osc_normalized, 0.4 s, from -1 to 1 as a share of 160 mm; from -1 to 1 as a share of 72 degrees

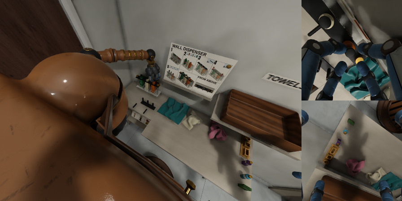R 486 -454 468, 0 0 -100, 0 100 0, 195, tips 0 -110 179, 109 0 179, 0 109 179, -109 0 179. L 670 599 256, 21 5 -98, 91 36 22, 37, tips 0 29 179, 28 1 179, 0 -27 178, -28 0 178. Base. Head 45 53. Camera 87 52 946, 42 42 -80, 71 -70 0

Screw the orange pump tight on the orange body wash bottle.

[0.004, 0.000, -0.002, 0.000, 0.000, 0.000, -1.00, 0.000, 0.000, 0.000, 0.000, 0.000, 0.000, 0.000, 0.000, 0.000, 0.000, 0.000, 0.000, 0.000, 0.003, -0.001, -0.108, -0.024, 0.505, 0.60, 0.000, 0.000, 0.000, 0.000, 0.000, 0.000, 0.000, 0.000, 0.000, -0.007, 0.000, 0.006, 0.000, 0.000, 0.000, 0.000, 0.000]
